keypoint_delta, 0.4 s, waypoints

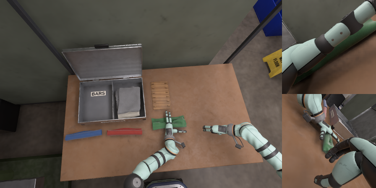R 406 974 126, -20 98 5, -94 -21 25, 40, tips 12 13 104, 18 66 105, 4 66 105. L 194 1073 184, 15 87 47, 17 44 -88, 81, tips 103 -4 28, 23 -120 81, 4 -129 85. Base. Camera 1891, 0 94 35, 100 0 0

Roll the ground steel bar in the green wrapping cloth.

R500500500504501500496500502t500500500i500500500m500500500 L500491495501499499501499499t500501500i500500500m500500500
